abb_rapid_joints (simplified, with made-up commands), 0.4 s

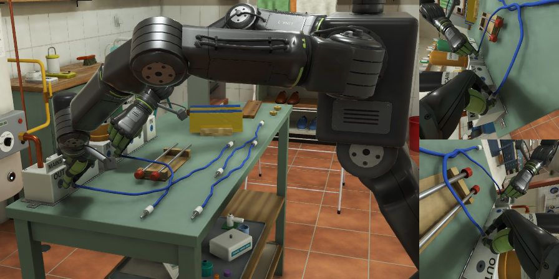R joints 100 12 -145 62 21 22 46, 655 -60 51, 54 3 -84, -5 100 0, 1, tips 16 35 124, 17 56 126, 6 45 63, -10 43 56, -22 42 51. L joints 99 25 -142 63 13 25 42, 659 163 50, 56 -1 -83, 1 100 0, 2, tips 16 -34 124, 16 -56 126, 6 -45 63, -10 -43 56, -22 -42 51. Torso joints 434. Base. Camera 12 1056 474, 30 -91 -29, -95 -31 -1
T_ROB_R: MoveAbsJ [100.2,12.3,-145.0,61.6,20.6,21.9,46.2], v10, fine, tool0;
T_ROB_R: g_MoveTo 0.7;
T_ROB_R: Set_thumb [15.9,34.6,124.1];
T_ROB_R: Set_index [16.6,55.7,126.0];
T_ROB_R: Set_middle [6.2,44.8,62.7];
T_ROB_R: Set_ring [-9.8,43.0,55.8];
T_ROB_R: Set_little [-21.7,41.7,50.9];
T_ROB_L: MoveAbsJ [99.4,25.4,-142.1,63.2,13.4,25.4,42.5], v10, fine, tool0;
T_ROB_L: g_MoveTo 1.6;
T_ROB_L: Set_thumb [15.8,-34.1,123.8];
T_ROB_L: Set_index [16.1,-56.2,125.6];
T_ROB_L: Set_middle [6.4,-45.2,62.6];
T_ROB_L: Set_ring [-10.1,-43.0,55.8];
T_ROB_L: Set_little [-21.9,-41.8,50.8];
Set_torso [434.4];
Set_base [0.0,0.0,0.0];

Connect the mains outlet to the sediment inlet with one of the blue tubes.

T_ROB_R: MoveAbsJ [99.8,12.0,-145.1,60.3,20.6,22.3,46.3], v20, fine, tool0;
T_ROB_R: g_MoveTo 0.0;
T_ROB_R: Set_thumb [20.9,73.4,103.2];
T_ROB_R: Set_index [24.6,17.8,101.9];
T_ROB_R: Set_middle [6.2,44.3,63.1];
T_ROB_R: Set_ring [-9.9,43.1,55.4];
T_ROB_R: Set_little [-21.1,40.9,51.6];
T_ROB_L: MoveAbsJ [97.9,24.4,-141.0,59.5,11.6,27.0,44.2], v40, fine, tool0;
T_ROB_L: g_MoveTo 0.0;
T_ROB_L: Set_thumb [20.2,-70.8,104.6];
T_ROB_L: Set_index [24.1,-18.8,102.5];
T_ROB_L: Set_middle [6.4,-45.2,62.4];
T_ROB_L: Set_ring [-10.2,-43.3,55.6];
T_ROB_L: Set_little [-21.5,-41.8,50.8];
Set_base [0.2,-0.2,0.0];
